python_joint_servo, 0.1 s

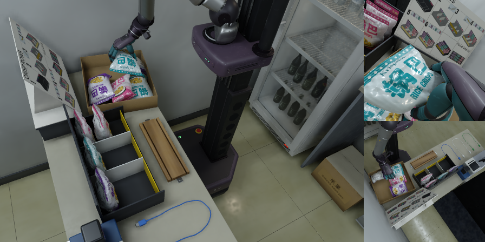R joints 28 57 -24 116 -62 -56 35, 427 -227 1010, 12 12 -98, 99 -3 12, 70, tips 15 0 124, 21 87 125, 4 84 125, -13 80 121, -28 82 109. Torso joints 919. Base. Camera 683 838 1896, -32 -55 -77, -90 42 8
arm.servo_j([0.484, 0.999, -0.416, 2.016, -1.086, -0.971, 0.618])
arm.gripper.move(0.070)
arm.move_thumb(0.015, 0.000, 0.124)
arm.move_index(0.021, 0.087, 0.125)
arm.move_middle(0.004, 0.084, 0.125)
arm.move_ring(-0.013, 0.080, 0.121)
arm.move_little(-0.028, 0.082, 0.109)
torso.move(0.919)
base.move(0.000, 0.000, 0.000)

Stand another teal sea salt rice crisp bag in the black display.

arm.servo_j([0.526, 0.998, -0.350, 2.090, -1.140, -1.076, 0.693])
arm.gripper.move(0.055)
arm.move_thumb(0.015, 0.004, 0.124)
arm.move_index(0.021, 0.084, 0.126)
arm.move_middle(0.004, 0.083, 0.125)
